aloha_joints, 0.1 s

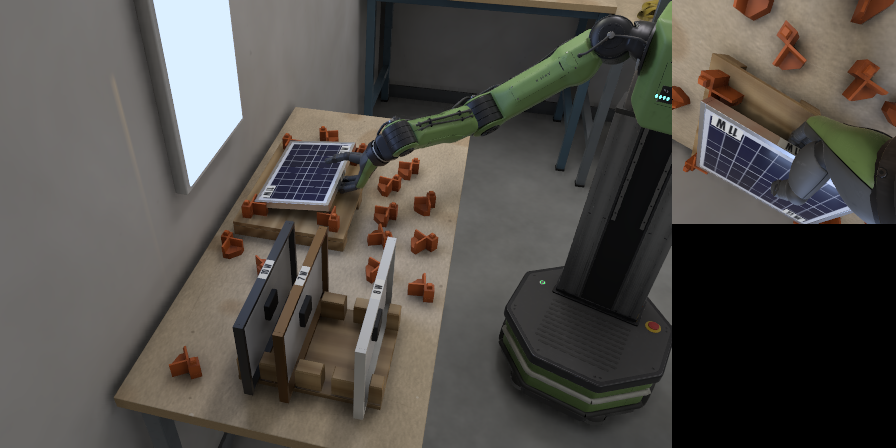R joints 30 43 67 -80 -121, 512 -671 105, 24 -96 -17, -5 16 -99, 29, tips 14 25 124, 21 70 125, 7 67 124, -13 68 122. Torso joints 642. Base. Camera 1554 45 972, -64 -43 -64, -56 83 0
[0.521, 0.754, 1.166, -1.391, -2.109, 0.30, 0.014, 0.025, 0.124, 0.021, 0.070, 0.125, 0.007, 0.067, 0.124, -0.013, 0.068, 0.122, 0.642, 0.000, 0.000, 0.000]

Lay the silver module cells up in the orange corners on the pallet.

[0.528, 0.753, 1.164, -1.400, -2.107, 0.80, 0.015, 0.004, 0.125, 0.020, 0.104, 0.121, 0.003, 0.097, 0.123, -0.012, 0.096, 0.119, 0.642, 0.000, 0.000, 0.000]
